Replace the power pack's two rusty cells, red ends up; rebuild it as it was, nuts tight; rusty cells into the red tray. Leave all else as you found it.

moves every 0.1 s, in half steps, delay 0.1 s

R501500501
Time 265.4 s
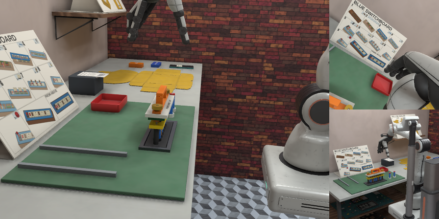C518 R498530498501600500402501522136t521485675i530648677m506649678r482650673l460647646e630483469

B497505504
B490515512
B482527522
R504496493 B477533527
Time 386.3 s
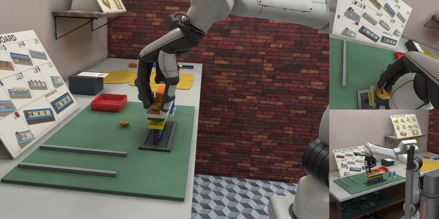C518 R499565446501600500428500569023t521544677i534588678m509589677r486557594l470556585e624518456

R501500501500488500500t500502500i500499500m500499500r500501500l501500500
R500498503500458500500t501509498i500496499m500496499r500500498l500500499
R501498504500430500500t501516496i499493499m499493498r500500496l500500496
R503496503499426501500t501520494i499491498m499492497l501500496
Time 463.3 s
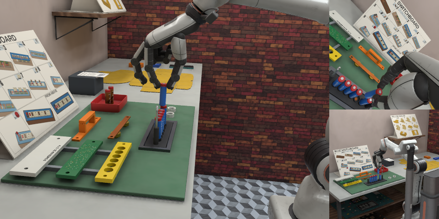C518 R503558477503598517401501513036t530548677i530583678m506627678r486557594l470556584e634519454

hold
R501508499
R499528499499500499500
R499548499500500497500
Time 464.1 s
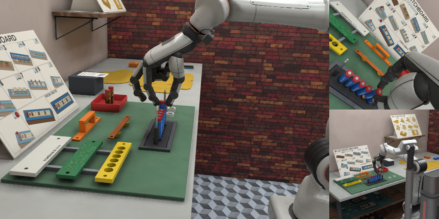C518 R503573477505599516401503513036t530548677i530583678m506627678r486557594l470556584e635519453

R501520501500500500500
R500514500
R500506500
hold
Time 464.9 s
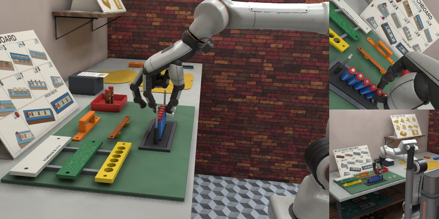C518 R503576477505599516401503513041t533544676i530585678m506627678r486557594l470556584e636519453

Rt501496500i499503500
Rt496499501i500503500
Rt495501501i500503500
hold
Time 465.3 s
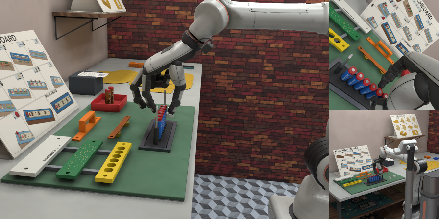C518 R503576477505599516401503513045t531542677i530590678m506627678r486557594l470556584e636519453

Rt498501500
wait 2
R501484501t491491500i504510500m503494500
R500468500m503489500
R499454496m502488500
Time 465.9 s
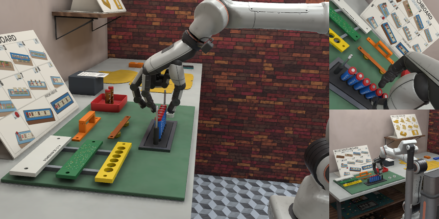C518 R503573477505599516401503513053t523535677i533597678m508621678r486557594l470556584e635519453

R496450487497500500500m501488500
R487448467m500488500
R476452445496500501500m500488500
R466464424496500501500t500501499m500501500
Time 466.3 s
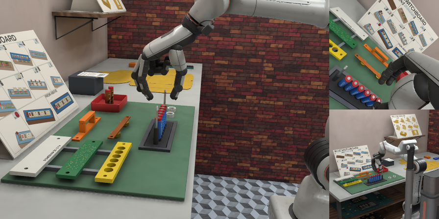C518 R501563472505599515401503513049t521533677i534600678m509607678r486557594l470556584e632518455

R461476412493500501500t500506499i500497500m500502500r500500498l500500499
R458486404493500501500t500499500i500501500m500496500r500501500l500499500
R458494404492500503500t500502500i500499500m500495500r500500499
R456502402492498503500t500507499i500497499m500494499r500501496l500500497
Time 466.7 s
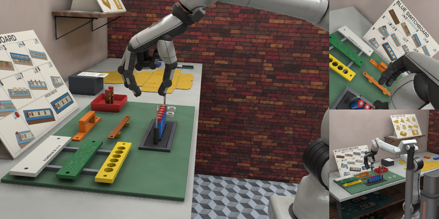C518 R490558449504599510401502514045t521535676i534599678m509603678r486557593l470555584e622518455

R458506404492498503500t500498500i500501500m500497500r500500501l501500500
R462516411492500503500r500500502
R465528419490500504500l500500502
R469542429
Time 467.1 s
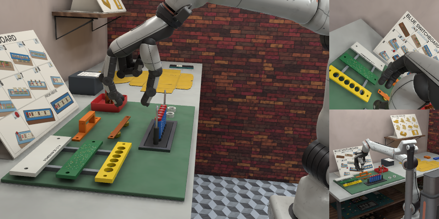C518 R482561431502600506401502513044t521534676i534600678m509600678r486557594l470555584e611518452

R476552445493500504500
R483566460493500504500
R489574475494500503500
R496566487496500501500
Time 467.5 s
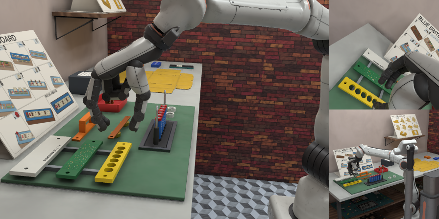C518 R477576418501600502401501513045t521533676i534600678m509600678r486557594l469555584e608519451

R499546499496500501500
R501520504
R503506503
hold
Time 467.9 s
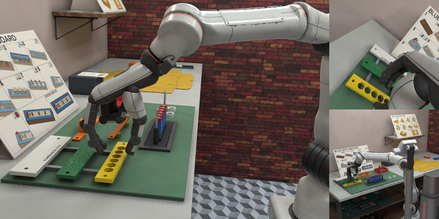C518 R476583418501600500401501513045t521533676i534600678m509600678r486557594l469555584e608519451

hold
R501514504
R501530504499498501500
R501534504
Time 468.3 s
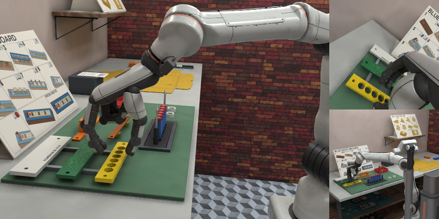C518 R476585418500600500401500513045t521533676i534600678m509600678r486557594l469555584e609519451

R501524504
R501512501
hold
hold
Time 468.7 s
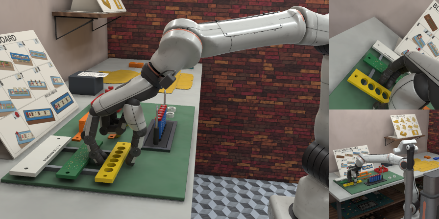C518 R476590418500600500401500512045t521533676i534600678m509600678r486557594l469555584e609519451

hold
Rt500505500i500495500m500496500
R503498500501500499500
Ri500495500m500495500
Rt500504500i500495500m500496500
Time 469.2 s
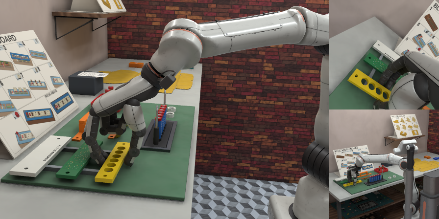C518 R476590418500600500401500512035t521538676i534595678m509595678r486557594l469555584e608519451

Rm500496500
Rt500501500i500499500m500499500
Rt501507498i499498499m500498499r500500497l501501498
R501496501t501513497i499495498m500496498r500500496l501501496
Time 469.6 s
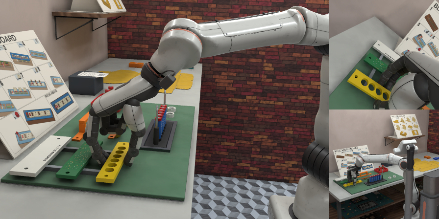C518 R476590418500600500401500512033t521539676i534593678m509593678r486557593l470556584e608519451

R501482501t501513497i499494498m500494498r500500496
R503462503t501513497i499492498m500493498r500500496l501501496
R503436506r500500496l501501497
R504418510r500500496l501501497
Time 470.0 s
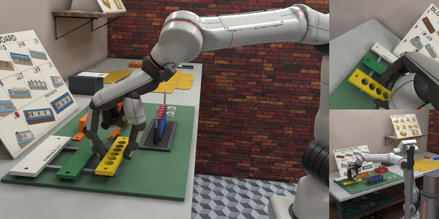C518 R477582418500600500401500512031t522540676i533593678m509593678r486557588l470557579e609519451

R510410518r500501496l500501497
R517414528
R523422540r499501496l500501497
R525436548
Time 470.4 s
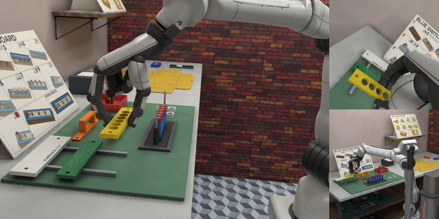C518 R480564424500600500401500512031t522540676i533593678m509593678r486558583l470558575e611518452

R531452559500502500500r499501497l500501497
R537466571
R542482579r500502498
R546492589
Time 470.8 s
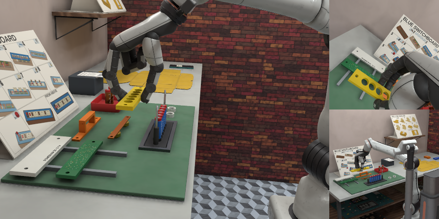C518 R487556439500600500401500513031t522540676i533593678m509593678r486559580l469559573e620518455

R549498592
R548502593
R545510588
R541518578
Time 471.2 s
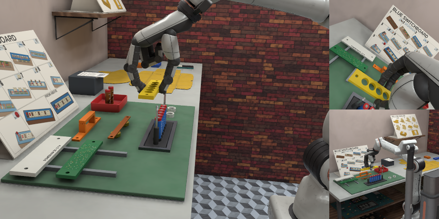C518 R498557459500600499401500513031t522540676i533593678m509593678r486560580l469559572e632518455

R530526555
R517526531
R507516513
hold
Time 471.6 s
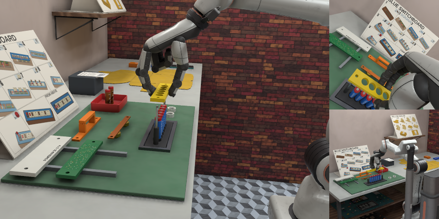C518 R502562467500600500401500513031t522540676i533593678m509593678r486560580l469559572e636519453

R500500500
hold
hold
R499500499503500500500
R496502499504500499500
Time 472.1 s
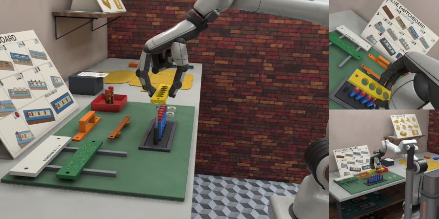C518 R502562467500600500401500513031t522540676i533592678m509593678r486560580l469559572e636519453

R497510500
R500520500
R501534501
R501544501
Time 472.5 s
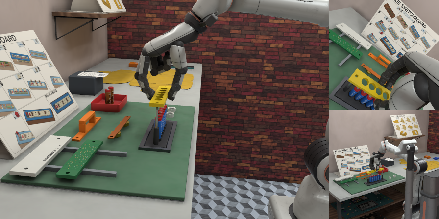C518 R502565467501600502401501513031t522540676i533593678m509593678r486560580l469559572e636519453

R501552501
R500552500
R500538500
R501524501
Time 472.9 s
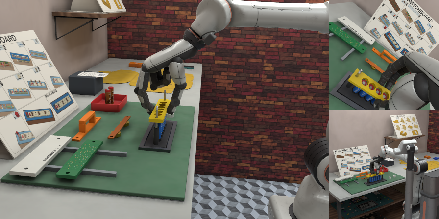C518 R502577467501600502401501513031t522540676i533592678m509593678r486560580l469559572e637519453

R501510501
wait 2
Rt500510497i500495499m499495498r500501499
Rt500503500i500498500m500498500
Rt500499500i500501500m500501500r500499500
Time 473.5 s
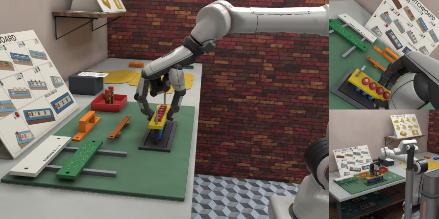C518 R502579467501600502401501513031t521540676i534593678m509592677r486560579l469559572e637519453

Rt500499500i500501500r500499500
Rt500499500i500502500m500502500
Rt500498500i500503500m500503500
Rt500498500m500503500
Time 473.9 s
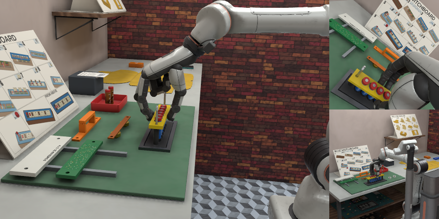C518 R502579467501600502401501513037t521537676i534596678m509596678r486560580l469559572e637519453

hold
Rt500499500i500501500m500502500r500500505l500499502
Ri500501500r500499505l501497508
R501496501t500499500i500501500r500498510l500498505
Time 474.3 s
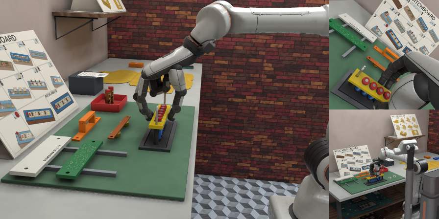C518 R502579467501600502401501513040t521536676i534597678m509598678r486559584l469558575e637519453

R501484501l501497505
R500470500r500499506l501498504
R496462501
R486460503r500500503l501500503
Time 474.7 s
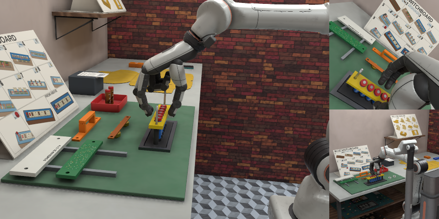C518 R501572467501600502401500513041t521535676i534598678m509598678r486557592l470555582e637519453

R462470507500502500500
R436484510l500501502
R418494511497502500500
R411500513
